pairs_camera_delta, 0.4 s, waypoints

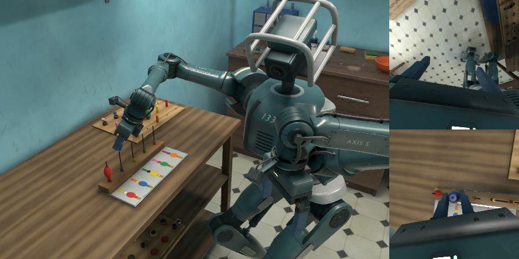R -263 48 1197, -48 68 55, 22 -51 83, 26. L 183 173 739, 1 85 53, -33 -50 80, 110. Base. Camera 822, -2 -85 -53

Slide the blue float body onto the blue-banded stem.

R: position x=-2 y=+10 z=+6 rotation rx=+0.0 ry=-0.1 rz=+0.0 grip=-26 | base forward=+0 left=+0 turn_left=+0.0
